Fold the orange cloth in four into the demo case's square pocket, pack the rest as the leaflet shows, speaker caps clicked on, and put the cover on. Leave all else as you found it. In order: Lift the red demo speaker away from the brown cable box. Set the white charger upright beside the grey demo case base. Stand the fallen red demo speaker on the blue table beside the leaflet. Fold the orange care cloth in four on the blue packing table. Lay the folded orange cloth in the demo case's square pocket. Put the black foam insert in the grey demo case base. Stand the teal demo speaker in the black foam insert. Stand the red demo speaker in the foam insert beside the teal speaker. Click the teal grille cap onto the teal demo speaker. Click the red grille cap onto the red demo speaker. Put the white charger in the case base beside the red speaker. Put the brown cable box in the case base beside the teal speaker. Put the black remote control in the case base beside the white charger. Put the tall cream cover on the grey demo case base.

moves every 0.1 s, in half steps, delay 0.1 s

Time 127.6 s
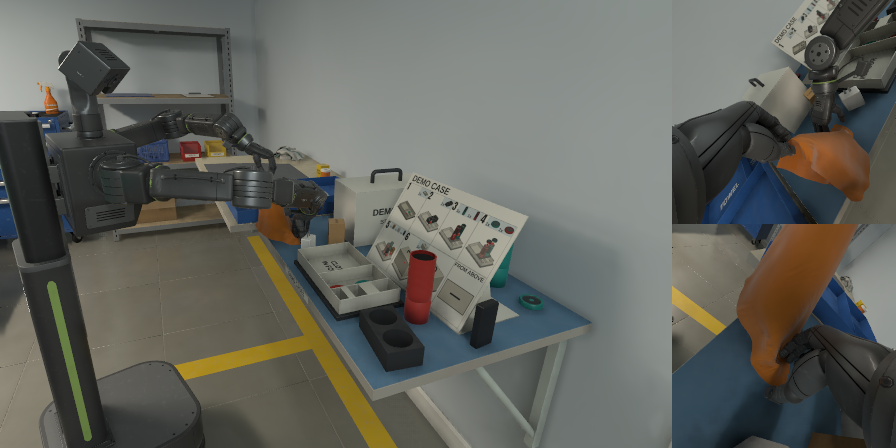C521 R472638567500600500464500593044t512511605i518567605m503567605r489568602l477570592e450571483 L444589585517599500402517504000t513465605i517453605m504455607r490460603l477459592e352555630

R498500498
R498500498
hold
hold
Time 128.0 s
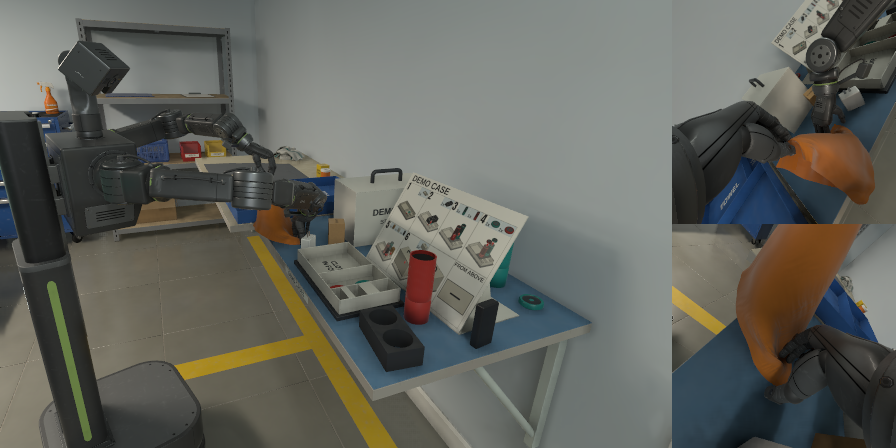C521 R472638566501600500464500593044t512511605i518567605m503568605r489568602l477570592e450571483 L444589585517598500402517504000t513465605i517453605m504455607r490460603l477459592e352555630

Rt500503499i500498500m500498500r500498500l500498500
Rt500506499i500495500m500495500r500495500l500496500
Rt500505500l500496500
Rt500504500i500495500m500495500r500495500l500496500
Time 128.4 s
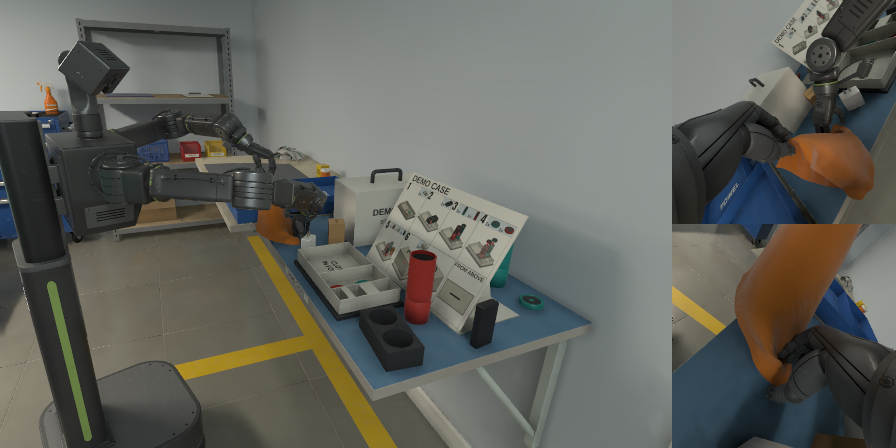C521 R472638566501600500464500593040t512514604i518566605m503566605r489566602l477568592e450571483 L444589585517598500402517504000t513465605i517453605m504455607r490460603l477459592e352555630

Rt500503500i500495500m500496500r500495500l500496500
Rt500503500m500496500r500495500l500496500
Rt500503500i500495500m500496500r500495500l500496500
Rt500503500i500495500m500496500r500495500l500495500
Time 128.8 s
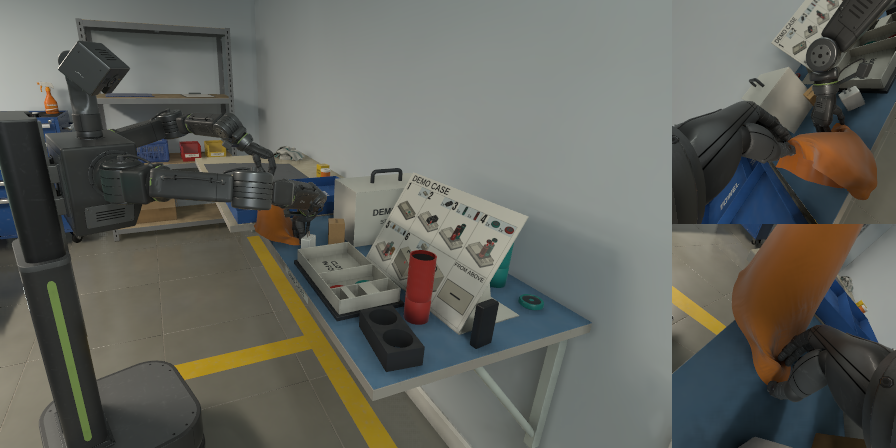C521 R472638566501600500464500593029t512519604i518560605m503561605r489559602l477562592e450571483 L444589585517598500402517504000t513465605i517453605m504455607r490460603l477459592e352555630

Rt500503500i500495500m500496500r500495500l500495500
R498502500t500504500i500495500m500496500r500495500l500495500
Ri500495500m500496500r500495500l500495500
R498504500t500504500i500494500m500496500r500495500l500495500
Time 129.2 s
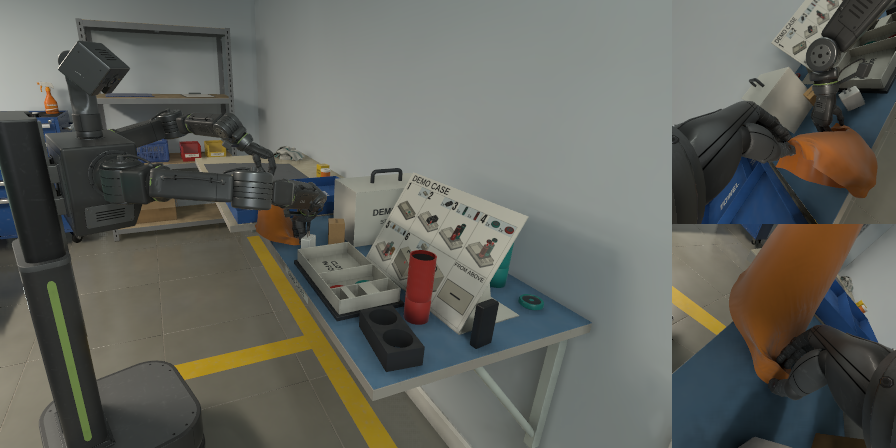C521 R472638567501600500464500593021t513522604i518556606m503556605r489553602l477556592e450572483 L444589585517598500402517504000t513465605i517453605m504455607r490460603l477459592e352555630

R498504498t500504500i500494499m500495500r500495500l500495500
Rt500504500i500493499m500495500r500495500l500494500
Rt500504500i500498499m500495500r500494500l500494500
Rt500504500m500495500r500494500l500494500
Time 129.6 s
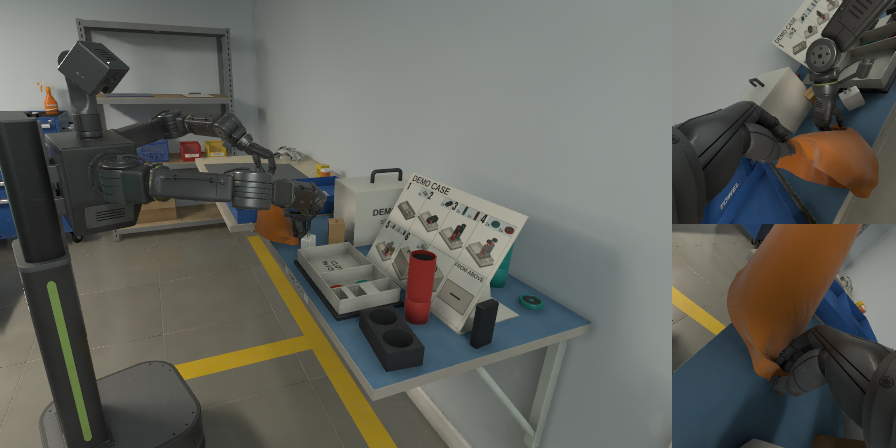C521 R472638567501600500464500593012t513526604i518551605m503550605r489546602l476549592e450572483 L444589585517598500402517504000t513465605i517453605m504455607r490460603l477459592e352555630

R498504498t500505500i500501500m500495500r500494500l501494500
Rt500505500m500495500r500495500l501494500
Rt500506500i500501500m500495500
Rt500507499m500495500
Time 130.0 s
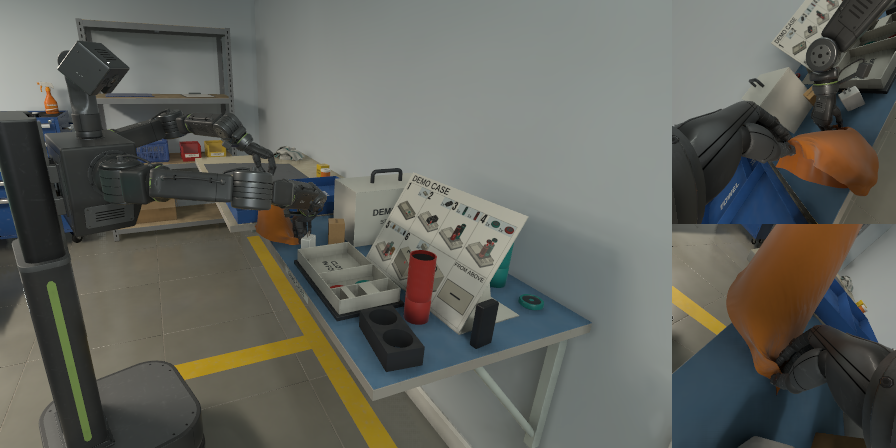C521 R472638566501600500465500593008t513528605i518552605m503545605r489540603l477542592e450572483 L444589585517598500402517504000t513465605i517453605m504455607r490460603l477459592e352555630

Rt500503499m500495500
Rt500507498i500499500m500499499r500503500l500502500
R498504500t501514495i500495499m501498498l500503500
Rt502522491i499491497m501496497
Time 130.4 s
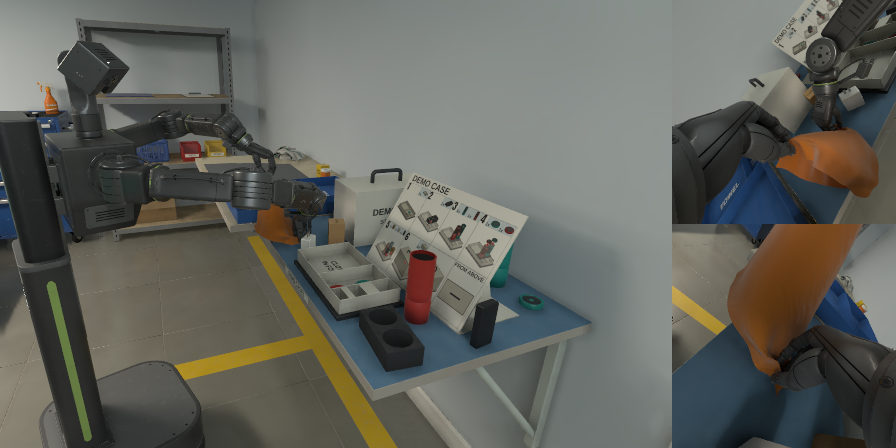C521 R472638566501600500464500593005t512530605i518552605m503542605r489540602l477541592e450572483 L444589585517598500402517504000t513465605i517453605m504455607r490460603l477459592e352555630

Rt503524490i499490496m501494497
hold
hold
hold
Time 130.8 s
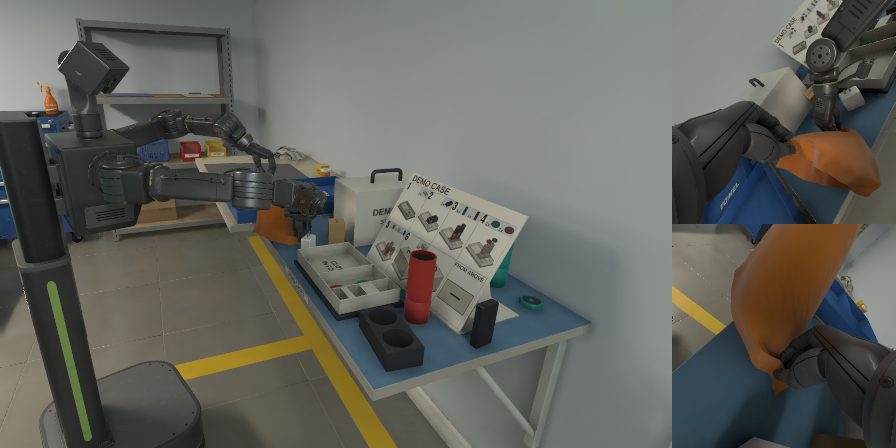C521 R472638567501600500464500593000t513535604i517550604m504543605r489542603l477543592e450572483 L444589585517598500402517504000t513465605i517453605m504455607r490460603l477459592e352555630

hold
hold
hold
hold
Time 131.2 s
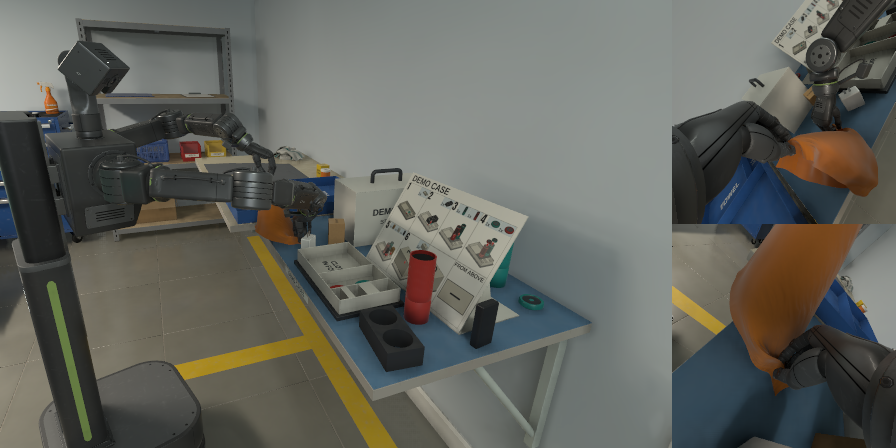C521 R472638567501600500464500593000t513535604i517550604m504543605r489542603l477543592e450572483 L444589585517598500402517504000t513465605i517453605m504455607r490460603l477459592e352555630

hold
hold
hold
hold
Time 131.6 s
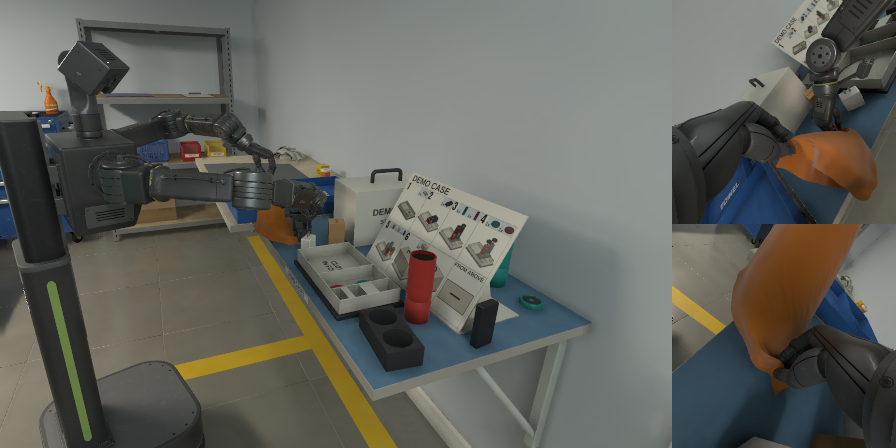C521 R472638567501600500464500593000t513535604i517550604m504543605r489542603l477543592e450572483 L444589585517598500402517504000t513465605i517453605m504455607r490460603l477459592e352555630

hold
R493472495500506500500 L492494512498508500500
R488440492502514502500 L486492523498514500500
R484410491504520501500 L481488534498520498500
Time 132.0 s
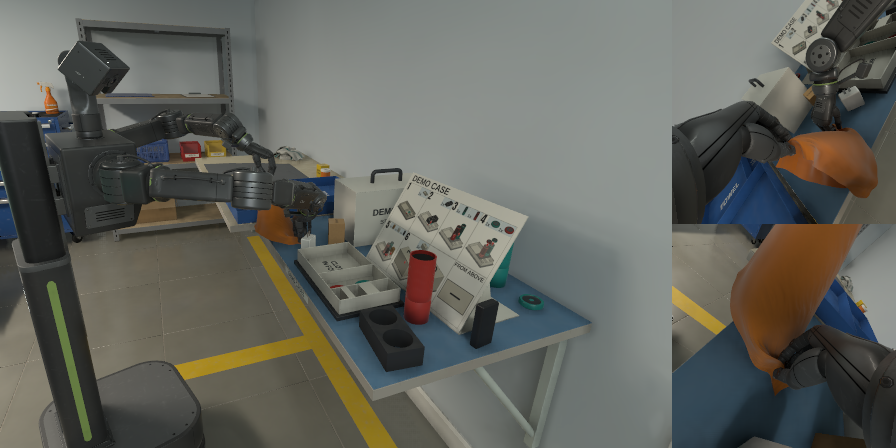C521 R472636566501600500466500594000t514536604i517550604m504544606r489542603l477543592e450570481 L444589586517599499402517506000t513465605i517453605m504455607r490460603l477459592e350556631

R482396487504524501500e490448455 L478486536500522498500
R481392483506526501500e488448453 L478486538500524498500
R482394477506530501500e483450446 L480488538500524500500
R481398473507532503500e480458444 L480490538500524500500
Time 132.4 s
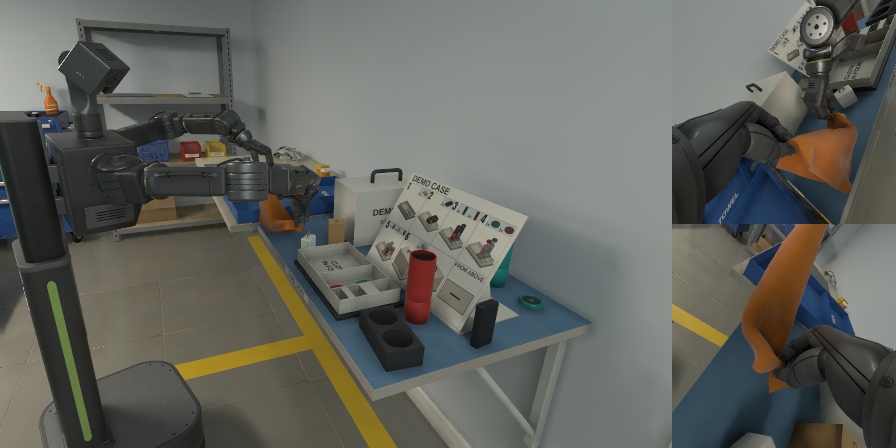C521 R470621564500600503478498598000t514536604i517550604m504544606r489542603l477543592e449563474 L441587591518598497403518517000t513465605i517453605m504455607r490460603l477459592e346557634

R481402469509534503500e476462439 L480490538500522500500
R482404467508534501500 L480488540500522500500
R482408465508536501500 L480488540500522500500
R482408465508536499500 L480488540500524500500
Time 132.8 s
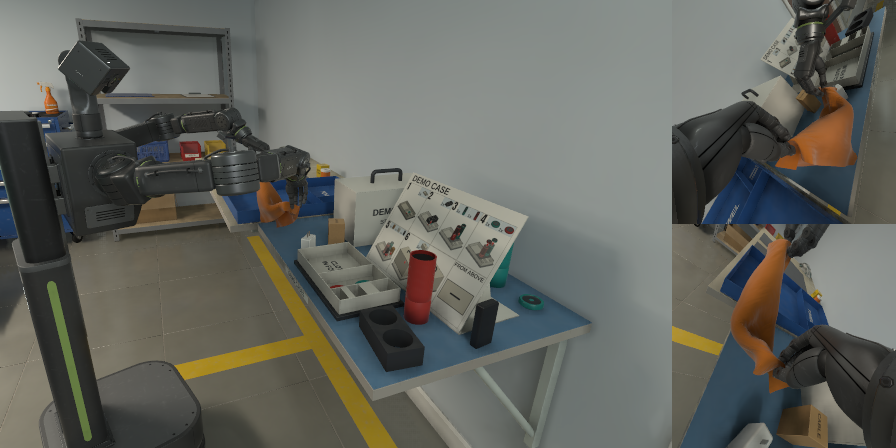C521 R467602558501600508500492600000t514536604i517550604m504544606r489542603l477543592e443555460 L437585598517598494407518532000t513465605i517453605m504455607r490460603l477459592e340560638

R482412465508534501500 L480490538500524500500
R482420467506530499500 L482490536500522500500
R485434472506526501500 L485492531500518500500
R489456484504518499500 L490494522500512500500
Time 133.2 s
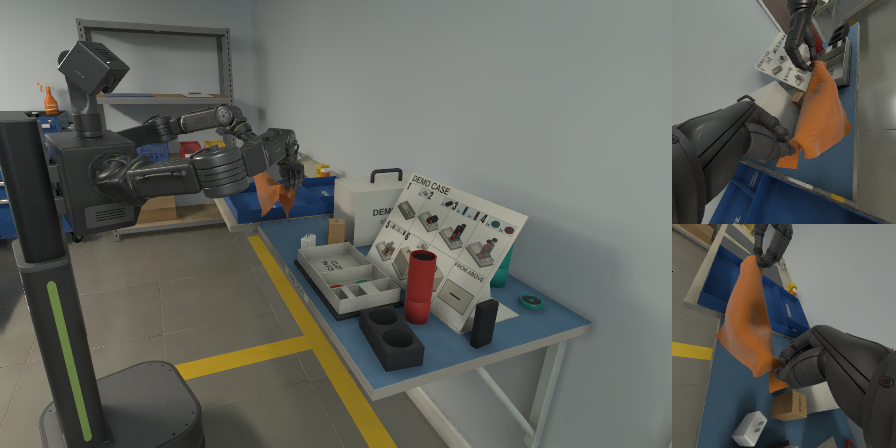C521 R464587552503599512520487597000t514536604i517550604m504544606r489542603l477543592e439553452 L434583605516598492412518544000t513465605i517453605m504455607r490460603l477459592e338563639

hold
hold
hold
hold
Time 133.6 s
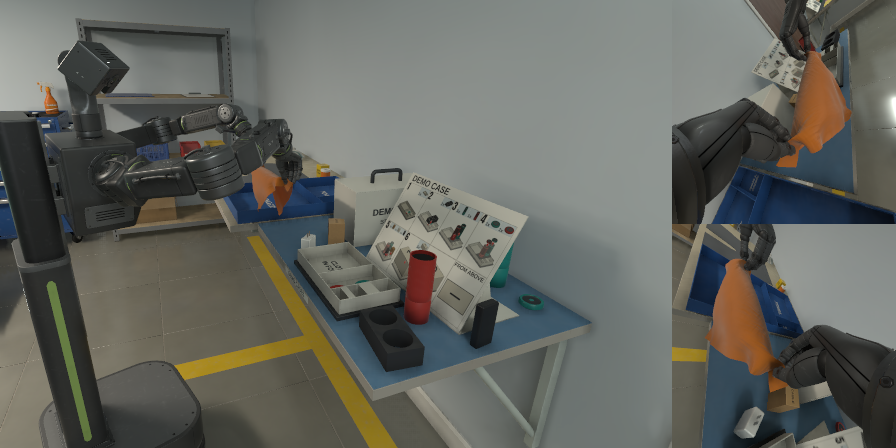C521 R464583551504599513526486596000t514537604i517550604m504544606r489542603l477543592e439553451 L433583607515598491414518548000t513465605i517453605m504455607r490460603l477459592e338563639

hold
hold
hold
hold
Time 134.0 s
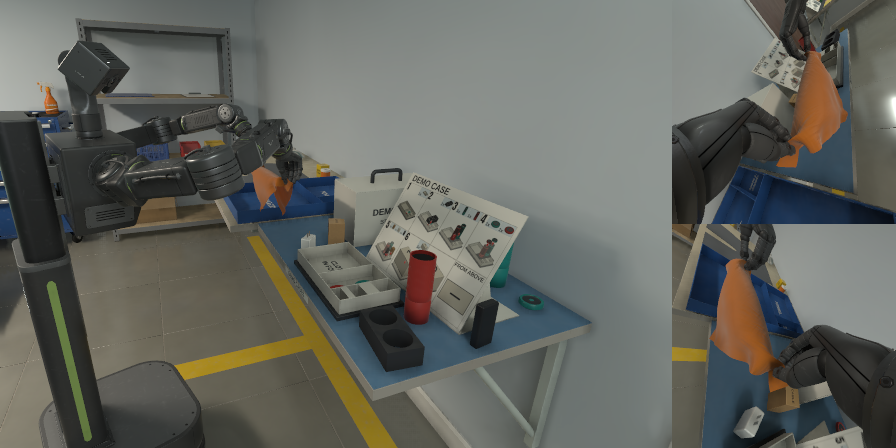C521 R464583551504599513526486596000t514537604i517550604m504544606r489542603l477543592e439553451 L433583607515598491414518548000t513465605i517453605m504455607r490460603l477459592e338563639

hold
hold
hold
hold
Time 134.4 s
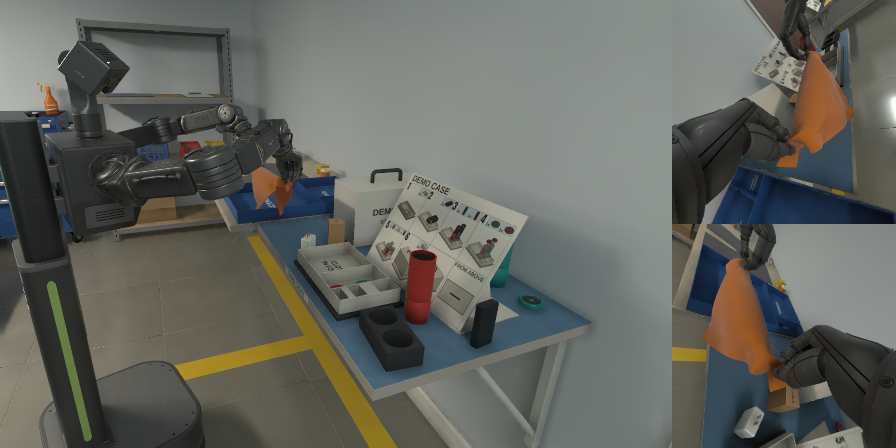C521 R464583551504599513526486596000t514537604i517550604m504544606r489542603l477543592e439553451 L433583607515598491414518548000t513465605i517453605m504455607r490460603l477459592e338563639

hold
hold
hold
hold
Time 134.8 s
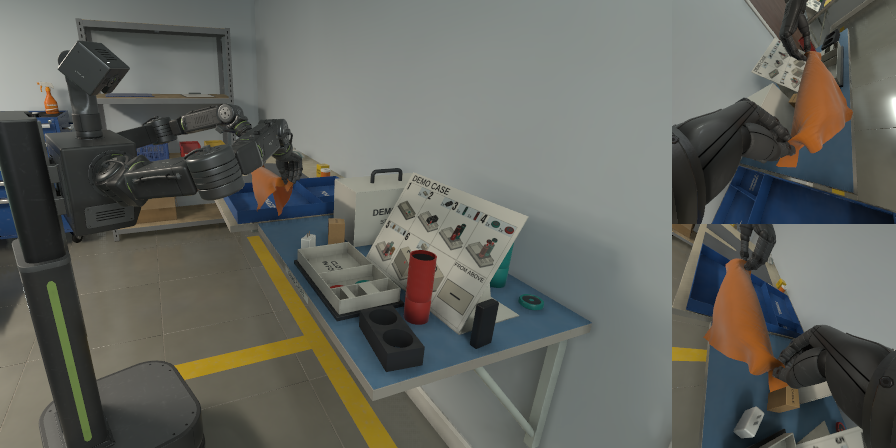C521 R464583551504599513526486596000t514537604i517550604m504544606r489542603l477543592e439553451 L433583607515598491414518548000t513465605i517453605m504455607r490460603l477459592e338563639

hold
hold
hold
R509514505 L513520506500498498500
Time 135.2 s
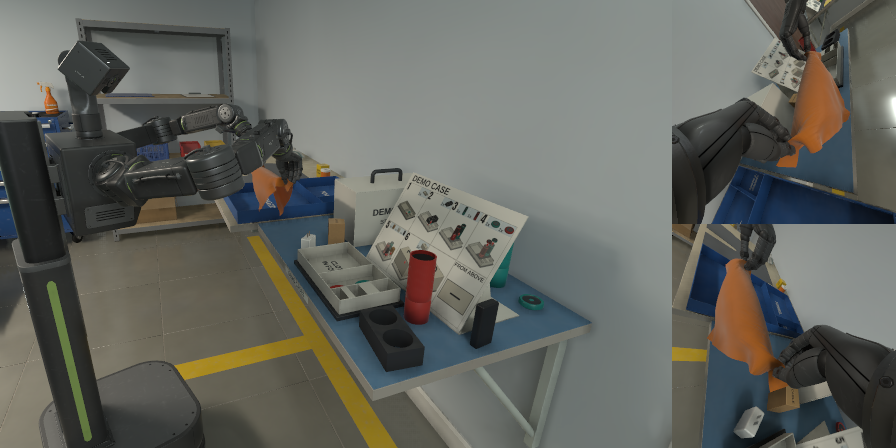C521 R464583551504599513526486596000t514537604i517550604m504544606r489542603l477543592e439553451 L433583607515598491414518548000t513465605i517453605m504455607r490460603l477459592e338563639

R522530510 L528540511497494496500e515518493
R533542517502498500500e512500520 L543558517497492494500e521528490
R538548520 L548562520497492492500
R538546518 L548564520498492490500
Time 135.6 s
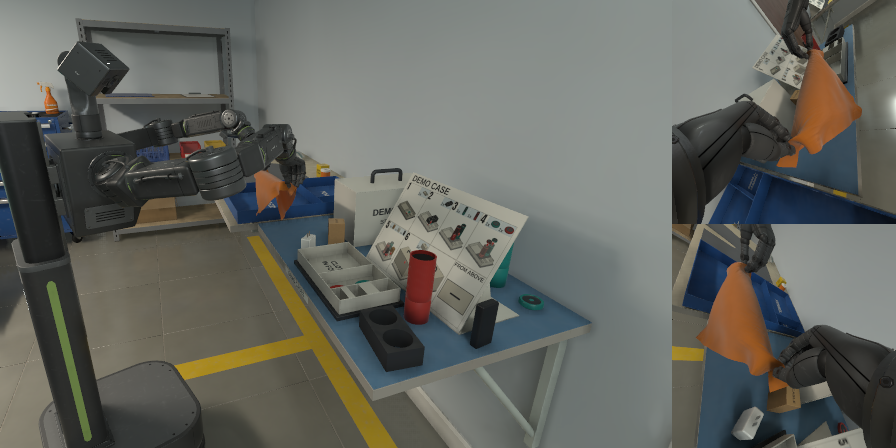C521 R468589553504599514525486596000t514537604i517550604m504544606r489542603l477543592e440553454 L439590609517598490413520545000t513465605i517453605m504455607r490460603l477459592e341567638

R536548518502500500500 L546566521496490490500
R536546518504500497500 L548564518496490490500
R536546520 L548562518496490490500
R534544521504502497500 L545558515496490490500
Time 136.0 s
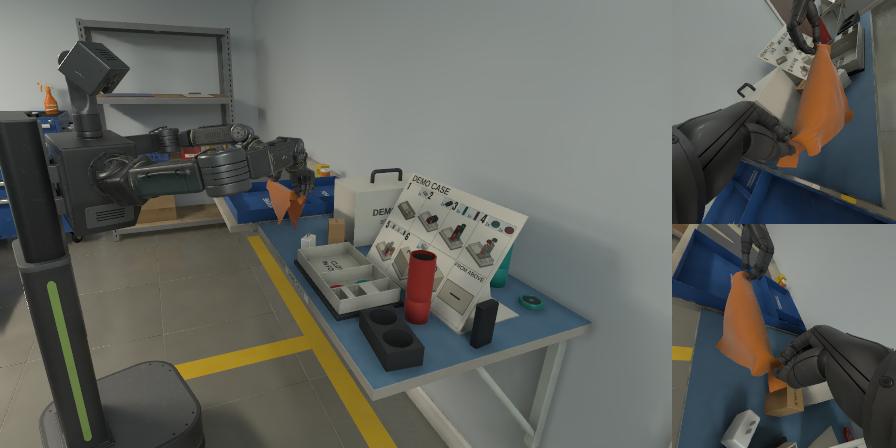C521 R474596556503599515525485596000t514537604i517550604m504544606r489542603l477543592e442555457 L447600612522597489412525540000t513465605i517453605m504455607r490460603l477459592e344573636

R532542523 L543556513498488488500
R530540523 L540552511498488486500
R529538526504502499500 L540550509496488487500
R527534526 L540548509495488485500e523532478
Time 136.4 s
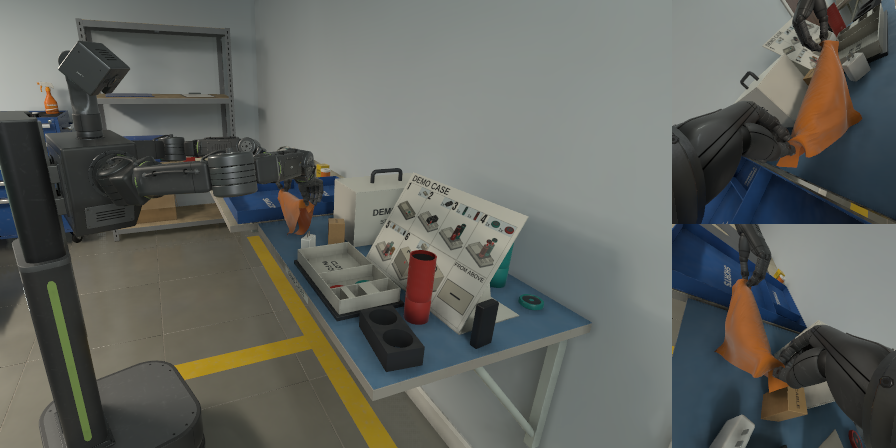C521 R481605561504599516526483595000t514537604i517550604m504544606r489542603l477543592e445557464 L456611615530595489411532533000t513465605i517453605m504455607r490460603l477459592e349581632

R525532526504502497500e515506538 L540548507495488485500e522532476
R525530526504504497500 L538548508495486485500e524534474
R523530527 L536546508495486485500
R520528525 L536544506496488487500
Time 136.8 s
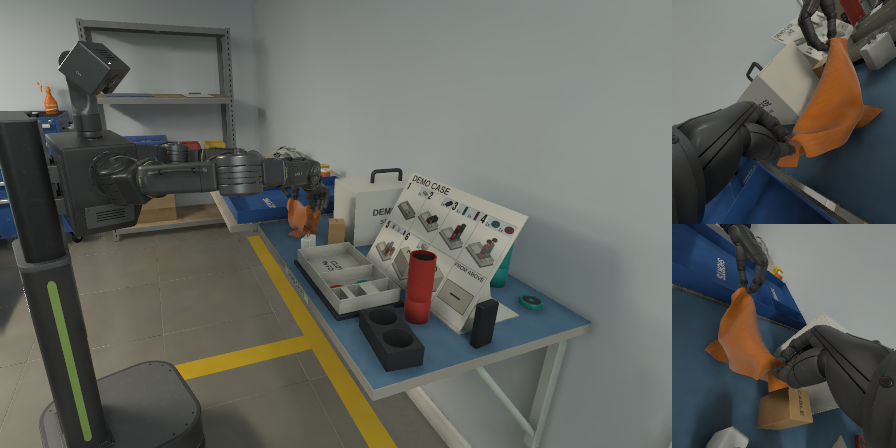C521 R485610565505598518527481595000t514537604i517550604m504544606r489542603l477543592e447558468 L463619616537592489412539527000t513464605i517453605m504455607r490460603l477459592e352585629

R518526523502502498500 L532540507498490486500
R513516514 L521526503498492490500
hold
R498500502 L500500500500498498500
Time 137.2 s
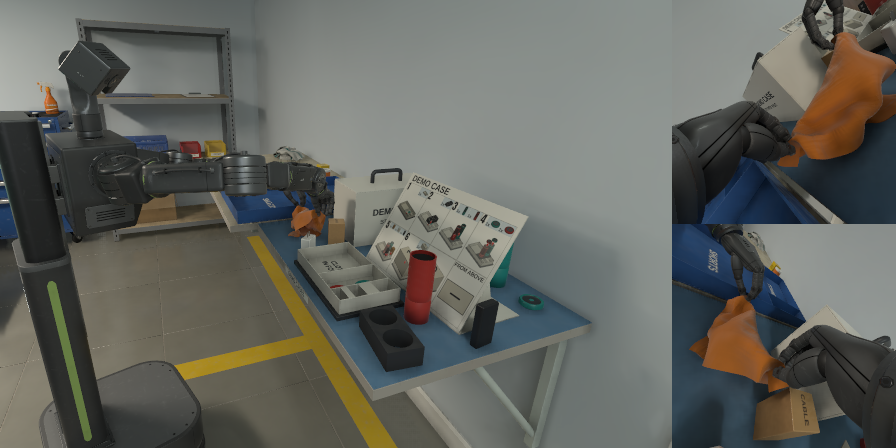C521 R489615569506598519528480594000t514537604i517550604m504544606r489542603l477543592e448560474 L470626618545589490414547520000t513464605i517453605m504455607r490460603l477459592e356592624

hold
R496498501
hold
L496498499
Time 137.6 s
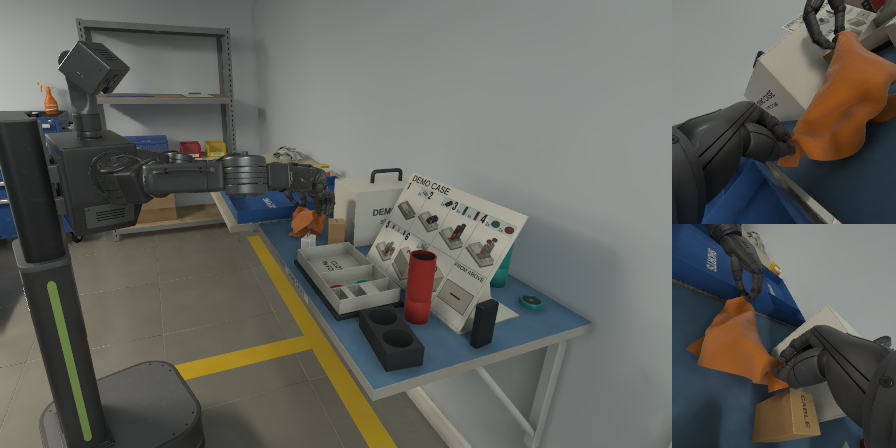C521 R489615569506598519528480594000t514537604i517550604m504544606r489542603l477543592e448560474 L470626618546588490414547520000t513464605i517453605m504455607r490460603l477459592e356592624

hold
hold
R500488498 L495482505
R503480495 L493464509
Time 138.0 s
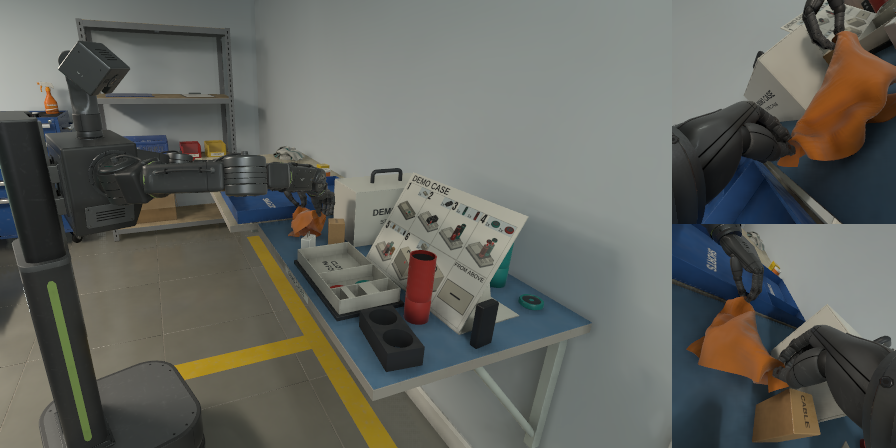C521 R489615569506598519528480594000t514537604i517550604m504544606r489542603l477543592e448560474 L470626618546588490414547520000t513464605i517453605m504455607r490460603l477459592e356592624

R507472493502502500500 L490450514
R507470491 L491448516
R507472493 L491448516
R507474493 L492452513
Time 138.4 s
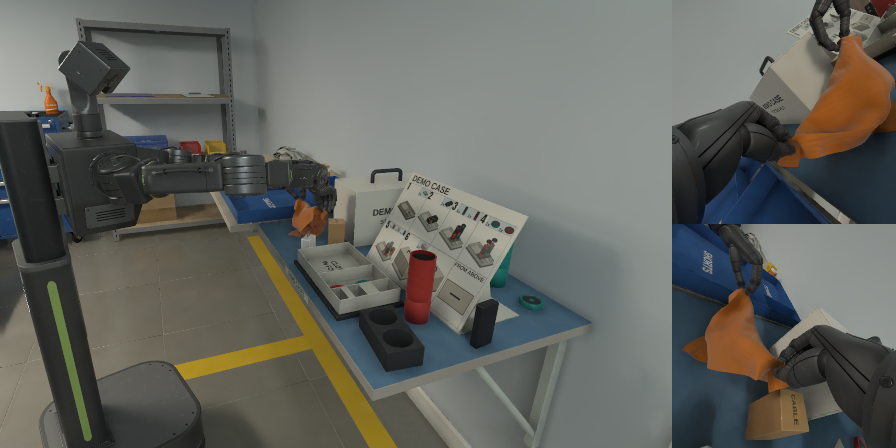C521 R491611568506598520529479593000t514537604i517550604m504544606r489542603l477543592e448560472 L469618620546588490414547520000t513464605i517453605m504455607r490460603l477459592e355588626

R504482497 L493466509
hold
hold
hold
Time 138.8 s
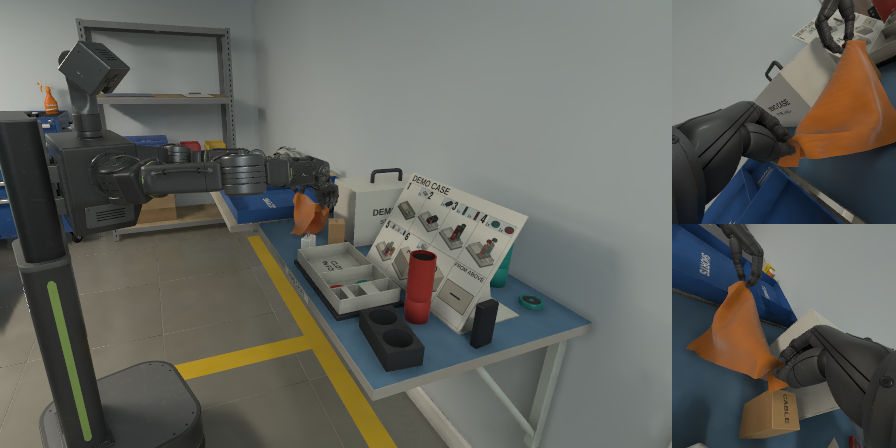C521 R492609567506598520529479593000t514537604i517550604m504544606r489542603l477543592e448559472 L468614621546588490414547520000t513464605i517453605m504455607r490460603l477459592e354586627

L496498499
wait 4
R494498501 L492498501 B501498500
R490498502 L490498502 B501496501
R486498502 L487498504500502500500 B502494501
R485498505 L485498505 B503493502
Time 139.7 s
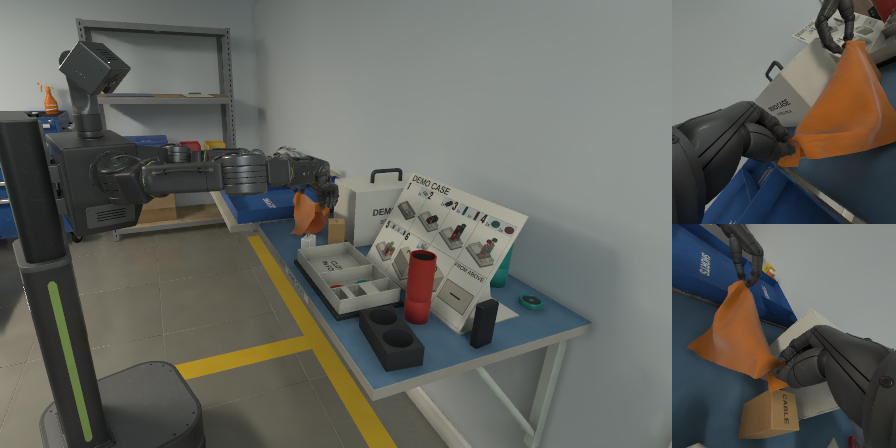C521 R492609567506598520529479594000t514537604i517550604m504544606r489542603l477543592e449559471 L468613621546588490414547520000t513464605i517453605m504455607r490460603l477459592e354586627

R481498505500502500500 L481498507 B504491502
R477498510 L479500510 B504490503
R473498509 L477500508 B504488503
R471496509 L473498509500502500500 B504487503
